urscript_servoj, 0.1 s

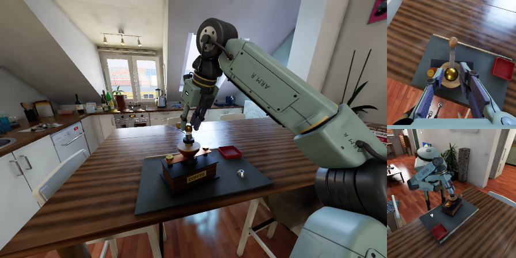R joints 47 121 -46 88 -61 101 17, 653 129 226, 32 35 -88, 73 -68 0, 35. Torso joints 601. Base. Head 13 19. Camera 247 21 353, 92 21 -32, 22 -97 0
servoj([0.8175, 2.1125, -0.8028, 1.5436, -1.0657, 1.7566, 0.2971])
rq_move(180)
set_torso([0.601])
set_base([0.000, 0.000, 0.0000])
set_head([0.2256, 0.3308])

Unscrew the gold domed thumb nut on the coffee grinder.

servoj([0.7695, 2.1601, -0.7948, 1.5975, -1.2232, 1.8407, 0.7618])
set_torso([0.600])
set_base([0.000, 0.000, 0.0001])
